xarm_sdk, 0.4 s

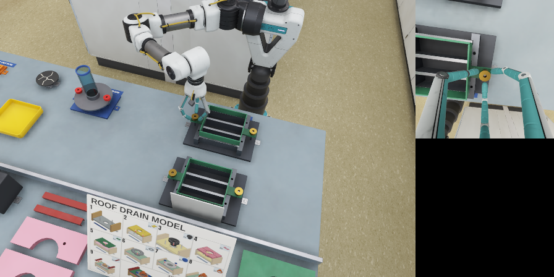R 459 -225 927, 0 0 -100, -39 -92 0, 35, tips 0 -24 200, 21 12 200, -21 12 199. Base. Camera 1179 -15 1861, -55 -11 -83, -27 96 5
arm.set_servo_cartesian([458.6, -224.7, 926.8, -179.8, 0.1, -22.9])
arm.set_gripper_position(172)
arm.move_thumb(0.0, -23.8, 199.7)
arm.move_index(21.0, 11.9, 199.8)
arm.move_middle(-20.9, 12.2, 199.3)
base.move(0.0, 0.0, 0.0)

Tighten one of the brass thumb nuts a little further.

arm.set_servo_cartesian([459.0, -225.0, 923.3, -180.3, 0.1, -24.7])
arm.set_gripper_position(167)
arm.move_thumb(0.0, -22.3, 199.7)
arm.move_index(19.5, 10.9, 199.8)
arm.move_middle(-19.9, 11.6, 199.3)
base.move(0.1, -0.1, 0.0)
